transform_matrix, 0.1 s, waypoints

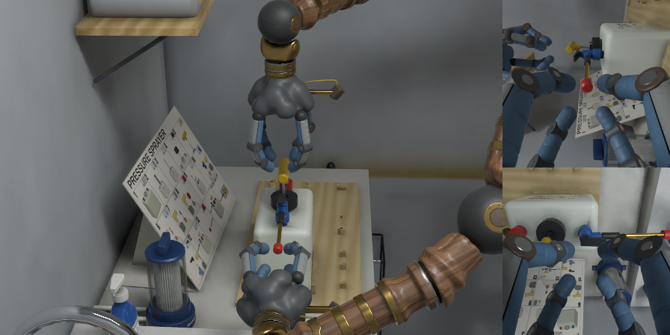R 555 361 335, -1 2 -100, 33 94 1, 46, tips 0 -33 179, 33 0 179, 0 32 179, -33 0 179. L 465 543 222, 46 -89 2, -63 -34 -70, 44, tips 0 31 179, 31 0 179, 0 -32 178, -31 0 179. Base. Camera -190 1672 1084, 47 -76 -45, -86 -52 -3
right matrix: -0.942 0.334 -0.014 0.555 0.334 0.942 0.017 0.361 0.019 0.012 -1.000 0.335; gripper: 0.046; thumb: 0.000 -0.033 0.179; index: 0.033 0.000 0.179; middle: 0.000 0.032 0.179; ring: -0.033 0.000 0.179
left matrix: -0.628 -0.631 0.456 0.465 -0.308 -0.337 -0.890 0.543 0.715 -0.699 0.017 0.222; gripper: 0.044; thumb: 0.000 0.031 0.179; index: 0.031 0.000 0.179; middle: 0.000 -0.032 0.178; ring: -0.031 0.000 0.179
base: 0.000 0.000 0.000

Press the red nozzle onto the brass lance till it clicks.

right matrix: -0.939 0.344 -0.009 0.555 0.344 0.939 0.012 0.361 0.013 0.009 -1.000 0.335; thumb: 0.000 -0.033 0.178; index: 0.032 -0.001 0.178; middle: 0.000 0.032 0.178; ring: -0.033 0.000 0.178
left matrix: -0.627 -0.633 0.454 0.450 -0.303 -0.338 -0.891 0.572 0.717 -0.696 0.021 0.222; middle: 0.000 -0.032 0.179
